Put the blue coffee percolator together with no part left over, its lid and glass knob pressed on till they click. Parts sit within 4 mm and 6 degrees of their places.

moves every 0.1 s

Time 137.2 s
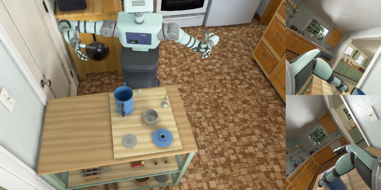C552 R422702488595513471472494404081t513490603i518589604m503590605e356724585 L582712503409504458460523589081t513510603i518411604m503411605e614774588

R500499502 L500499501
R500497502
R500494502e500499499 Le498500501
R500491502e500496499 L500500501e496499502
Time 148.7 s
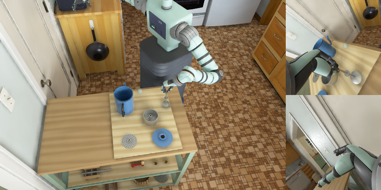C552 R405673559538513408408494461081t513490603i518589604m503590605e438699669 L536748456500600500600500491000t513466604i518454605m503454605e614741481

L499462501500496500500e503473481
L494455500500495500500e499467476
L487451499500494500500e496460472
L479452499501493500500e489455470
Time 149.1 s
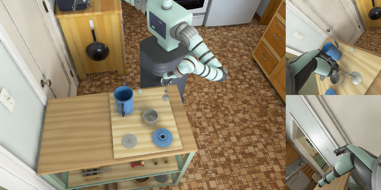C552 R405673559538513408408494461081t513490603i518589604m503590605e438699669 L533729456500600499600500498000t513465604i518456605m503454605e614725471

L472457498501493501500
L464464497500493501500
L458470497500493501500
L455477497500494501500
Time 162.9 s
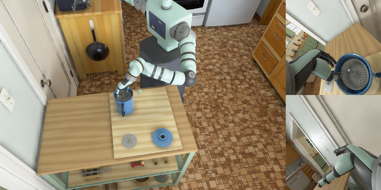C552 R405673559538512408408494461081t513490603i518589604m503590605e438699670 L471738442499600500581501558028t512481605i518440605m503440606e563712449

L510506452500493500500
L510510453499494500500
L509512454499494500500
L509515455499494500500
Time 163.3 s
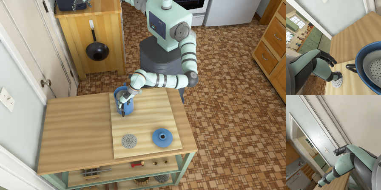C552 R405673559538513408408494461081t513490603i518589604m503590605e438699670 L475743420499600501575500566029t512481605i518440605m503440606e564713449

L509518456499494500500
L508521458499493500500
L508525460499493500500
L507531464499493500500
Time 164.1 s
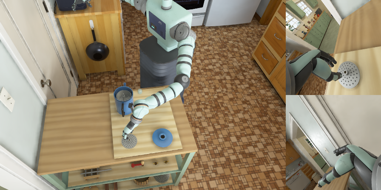C552 R405673559538513408408494461081t513490603i518589604m503590605e438699670 L480770390500600501560499580029t512481605i518440605m503440606e554722452

L501523499499497500500
L501512501
hold
hold
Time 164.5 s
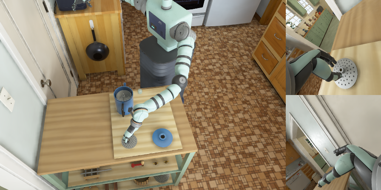C552 R405673559538513408408494461081t513490603i518589604m503590605e438699670 L480776390500600500558500582029t512481605i518440605m503440606e552725454

hold
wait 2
L500498501
hold
hold
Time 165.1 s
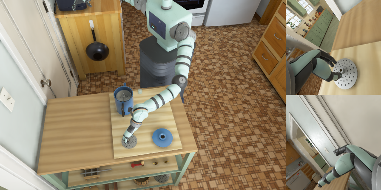C552 R405673559538513408408494461081t513490603i518589604m503590605e438699670 L480776390500600500558500582029t512481605i518440605m503440606e552725454

L501505502
L501512502500500499500t500496500i500502500m500503500
L501514501t500495500i500505500m500505500
L501512501
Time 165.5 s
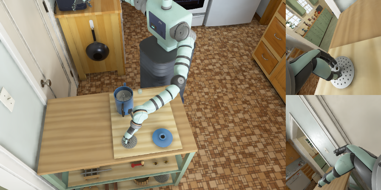C552 R405673559538513408408494461081t513490603i518589604m503590605e438699670 L480782390501600500558499582022t512478605i518443605m503443606e551727455

L501506501t501496499i500502500m500501499
Lt501492498i499504499m500502499
Lt500499500i500501500m500501500
Lt500502500
Lt500501500i500501500
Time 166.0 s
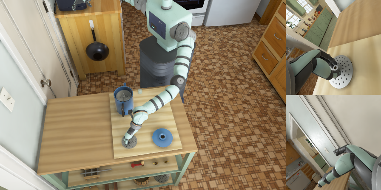C552 R405673559538513408408494461081t513490603i518589604m503590605e438699670 L480783390501600500558499582017t513475604i518445605m503445605e550728455

Lt500494498i500504499m500502499
Li500505499
hold
L501497501
L501491501
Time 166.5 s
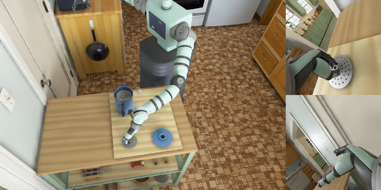C552 R405673559538513408408494461081t513490603i518589604m503590605e438699670 L480783390501600500558499582013t512472603i518447605m503447604e550728455

L501483500
L501472501500502500500t501496500
L501462502500504501500
L500454505500505501500i499504499m500501500
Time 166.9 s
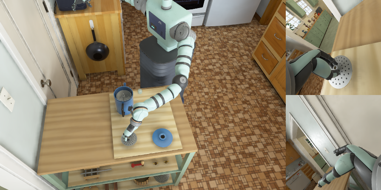C552 R405673559538513408408494461081t513490603i518589604m503590605e438699670 L480772390500600500560500580012t513472604i518447605m503447604e553724453

L500450509500506500500t501495499m500502500
L499450515500507500500i499505499
L497452521500507500500
L496457529500507500500
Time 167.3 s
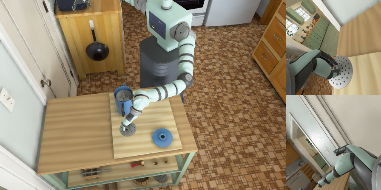C552 R405673559538513408408494461081t513490603i518589604m503590605e438699670 L479751396500600499568501573012t513472604i517447605m503448605e559716450

L495463537501507500500t501494499
L494471543501507500500
L493479548501507500500
L492488551501507500500
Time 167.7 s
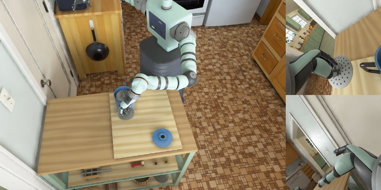C552 R405673559538513408408494461081t513490603i518589604m503590605e438699670 L476738415500600499575501566012t513472604i517447605m503448605e563712449

L492493551501506500500
L492496552501506500500
L492498552501506500500
L493501547501506500500
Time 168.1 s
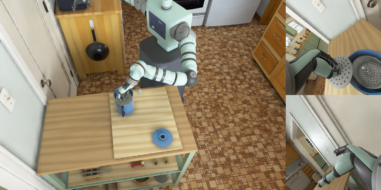C552 R405673559538513408408494461081t513490603i518589604m503590605e438699670 L472736437500600499581501559012t513472604i517447605m503448605e563712449

L494505541501505500500
L496509528501504500500
L498510515501503500500
L500507506
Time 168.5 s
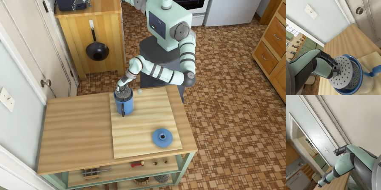C552 R405673559538513408408494461081t513490603i518589604m503590605e438699670 L470740450500600499584500554012t513472604i517447605m503448605e561714449

hold
hold
hold
L501501501501500500500
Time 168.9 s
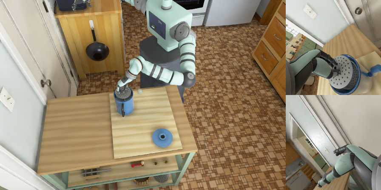C552 R405673559538513408408494461081t513490603i518589604m503590605e438699670 L470741450500600500585500553012t513472604i517447605m503448605e561714449

L502505501502500499500t500494498
L502506500
L501505500
L501504500
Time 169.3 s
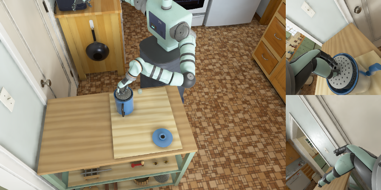C552 R405673559538513408408494461081t513490603i518589604m503590605e438699670 L470744450501600502585498553011t513472604i517447605m503448605e561716450

L501505501
L501508501
L501510500
L501509500
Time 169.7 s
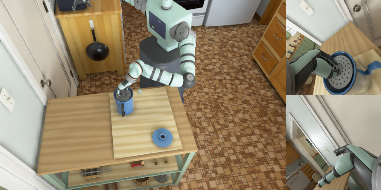C552 R405673559538513408408494461081t513490603i518589604m503590605e438699670 L470748450501600502585498553011t513472604i517447605m503448605e562718450

L502507501t500496499i500504499
L502504501t500499500i500501500m500501500
L501501500t500501500i500499500m500499500
Lt500501500i500499500m500498500
Lt500502500i500498500m500497500
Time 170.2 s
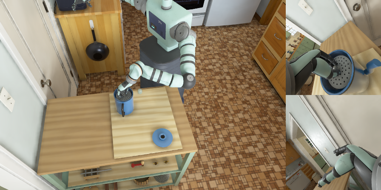C552 R405673559538513408408494461081t513490603i518589604m503590605e438699670 L470750450501600502585498553014t513473605i518446606m503447605e562719451

Lt500502500i500497500m500497500
Lt500506500i500494500m500494500
Lt500506500i500495500m500496500
Lt500505500i500497500m500497500
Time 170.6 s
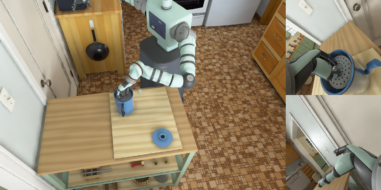C552 R405673559538513408408494461081t513490603i518589604m503590605e438699670 L470750450501600502585498553024t513478605i518441606m503442605e562719451

Lt500503500
L501490500
L502480501m500499500
L510476508504499503500t500507500i500494500m500494500
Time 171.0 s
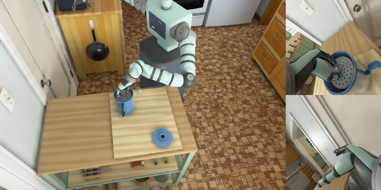C552 R405673559538513408408494461081t513490603i518589604m503590605e438699670 L470746450501600502585498553027t513480605i518440606m503441605e562717450

L521477517508497507500t500509500i500491500m500491500
L532483524511496509500
L540491530512495510500t500505500
L541500531513495511500e554494509
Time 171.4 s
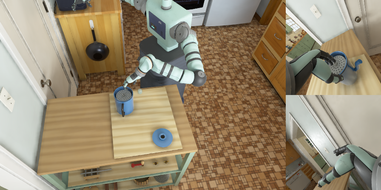C552 R405673559538513408408494461081t513490603i518589604m503590605e438699670 L482739460487598515581501558044t512489605i518432606m503432605e578711450

L539508530514495511500e552500515
L532517525515495511500
L525526520514495511500
L520535515514495511500
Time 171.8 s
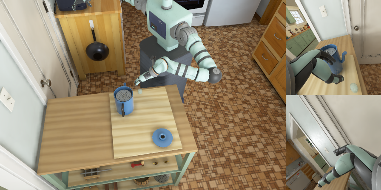C552 R405673559538513408408494461081t513490603i518589604m503590605e438699669 L495747472469589533576502565045t512490605i518432606m503432605e600715458

L516540510514494511500
L511545506513494511500
L507547503512495510500
L505539502509496508500
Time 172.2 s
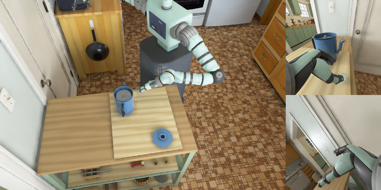C552 R405673559538513408408494461081t513490603i518589604m503590605e438699669 L500766475452574547570501571045t512490605i518432606m503432605e611734474

L502528501506497506500
L501515500
L501504500501499501500
L501500501501500500500
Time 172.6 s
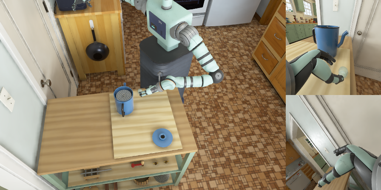C552 R405673559538513408408494461081t513490603i518589604m503590605e438699669 L500774476446568550568500573045t512490605i518432606m503432605e613739479

hold
hold
L497502503
L493506506
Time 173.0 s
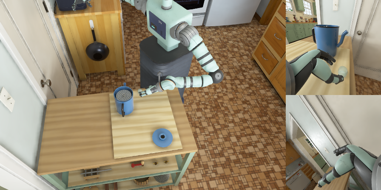C552 R405673559538513408408494461081t513490603i518589604m503590605e438699669 L499775476447568550568500573045t512490605i518432606m503432605e612740479

L492508508
L492509509t500496500i500503500m500503500
L493508508t500494500i500505500m500505500
L495506506
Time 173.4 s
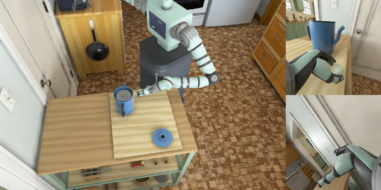C552 R405673559538513408408494461081t513490603i518589604m503590605e438699669 L496779480447568550568500573041t512487605i518434606m503434605e609746482

L498503503t500499500i500501500m501500500
L500500501t501492499i500505499m500502500
Lt500499500i500502500
Lt501493499i500506499m500503500
